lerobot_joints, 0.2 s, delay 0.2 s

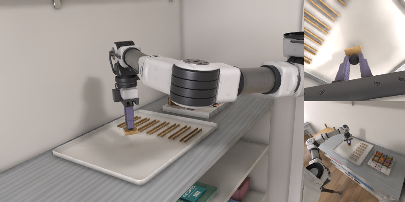R joints -65 96 85 102 84 94 97, 729 121 80, 0 1 -100, -72 70 1, 22. Torso joints 607. Base. Camera 168 886 435, 50 -81 -29, -86 -51 -6
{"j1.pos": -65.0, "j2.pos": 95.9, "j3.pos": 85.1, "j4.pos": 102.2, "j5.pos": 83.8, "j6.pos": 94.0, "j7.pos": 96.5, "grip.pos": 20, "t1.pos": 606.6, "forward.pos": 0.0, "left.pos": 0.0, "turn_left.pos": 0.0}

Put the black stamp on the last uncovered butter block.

{"j1.pos": -55.5, "j2.pos": 98.4, "j3.pos": 84.4, "j4.pos": 106.2, "j5.pos": 81.8, "j6.pos": 95.3, "j7.pos": 73.2, "grip.pos": 13, "t1.pos": 607.8, "forward.pos": -0.1, "left.pos": 0.0, "turn_left.pos": 0.0}
